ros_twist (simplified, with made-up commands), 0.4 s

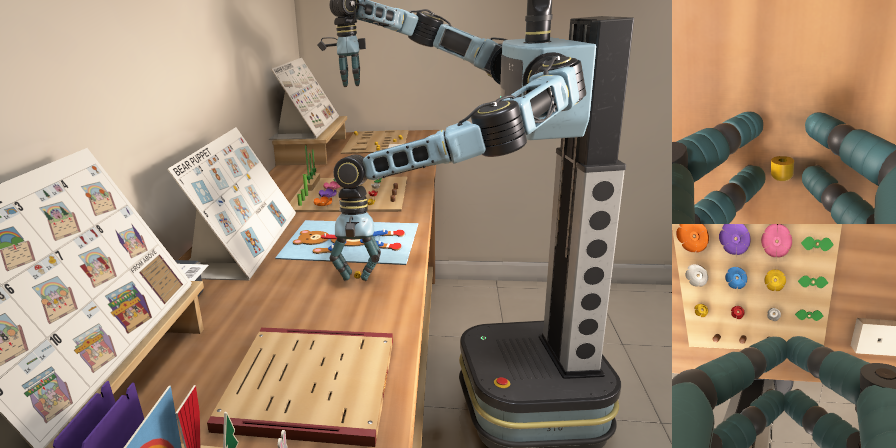R 540 -225 1126, -3 0 -100, -9 -100 0, 0, tips 19 -5 130, 19 8 130, -19 7 130, -19 -7 130. L 556 426 801, 2 16 -99, 99 -12 0, 23, tips 19 20 131, 19 -20 131, -19 -19 131, -19 19 131. Base. Camera 549 1512 1343, 4 -93 -37, -100 -1 -7

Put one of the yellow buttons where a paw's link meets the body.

right_twist: {linear: {x: 0.000, y: 0.000, z: 0.000}, angular: {x: 0.00, y: 0.00, z: 0.00}}
right_gripper: {position: 0.000}
right_thumb: {thumb_x: 0.000, thumb_y: 0.000, thumb_z: 0.000}
right_index: {index_x: 0.000, index_y: 0.000, index_z: 0.000}
right_middle: {middle_x: 0.000, middle_y: 0.000, middle_z: 0.000}
right_ring: {ring_x: 0.000, ring_y: 0.000, ring_z: 0.000}
left_twist: {linear: {x: -0.002, y: -0.014, z: 0.014}, angular: {x: 0.85, y: -0.10, z: 0.00}}
left_gripper: {position: 0.024}
left_thumb: {thumb_x: 0.000, thumb_y: 0.000, thumb_z: 0.000}
left_index: {index_x: 0.000, index_y: 0.000, index_z: 0.000}
left_middle: {middle_x: 0.000, middle_y: 0.000, middle_z: 0.000}
left_ring: {ring_x: 0.000, ring_y: 0.000, ring_z: 0.000}
cmd_vel: {linear: {x: 0.000, y: 0.000}, angular: {z: 0.000}}
